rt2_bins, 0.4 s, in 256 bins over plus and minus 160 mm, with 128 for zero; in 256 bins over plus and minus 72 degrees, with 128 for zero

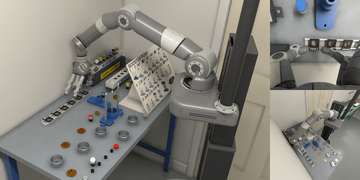R 679 -237 903, -7 8 -99, 32 95 5, 35, tips 0 -31 158, 30 125 157, 0 28 160, -30 125 157. Base. Camera 139 1292 1903, 13 -84 -53, -98 -19 6

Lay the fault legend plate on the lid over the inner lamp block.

0 129 128 116 128 128 128 196 128 128 128 128 128 128 128 128 128 128 128 128 128 128 128
